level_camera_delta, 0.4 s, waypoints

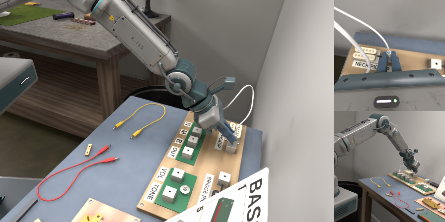R 204 406 478, 70 71 -9, -13 0 -99, 9. Camera 474, 4 57 82, 100 -7 0

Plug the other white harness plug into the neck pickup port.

R500508499500500500491
